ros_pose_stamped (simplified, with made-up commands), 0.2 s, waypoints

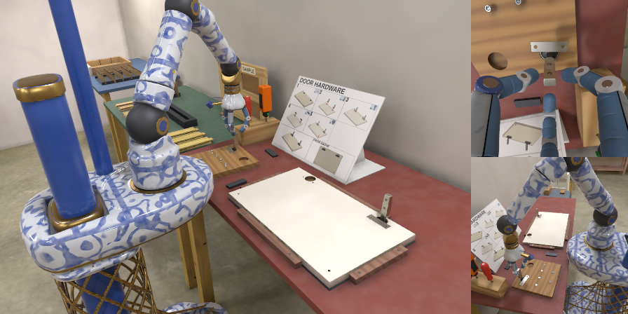R 449 246 102, -1 1 -100, 71 70 0, 34, tips 0 -24 147, 22 13 146, -22 13 146. Base. Camera -160 -903 610, 42 80 -43, 87 -49 -8
pose: {position: {x: 0.4490, y: 0.2460, z: 0.1019}, orientation: {x: -0.385, y: -0.923, z: -0.002, w: 0.004}}
gripper: {position: 0.0337}
thumb: {thumb_x: 0.0000, thumb_y: -0.0238, thumb_z: 0.1465}
index: {index_x: 0.0218, index_y: 0.0128, index_z: 0.1464}
middle: {middle_x: -0.0220, middle_y: 0.0128, middle_z: 0.1463}
base: {forward: 0.0000, left: 0.0000, turn_left: 0.000}

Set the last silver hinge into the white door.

pose: {position: {x: 0.4490, y: 0.2460, z: 0.0719}, orientation: {x: -0.385, y: -0.923, z: -0.002, w: 0.003}}
gripper: {position: 0.0202}
thumb: {thumb_x: 0.0000, thumb_y: -0.0159, thumb_z: 0.1465}
index: {index_x: 0.0157, index_y: 0.0087, index_z: 0.1464}
middle: {middle_x: -0.0162, middle_y: 0.0099, middle_z: 0.1463}
base: {forward: -0.0006, left: 0.0002, turn_left: 0.000}
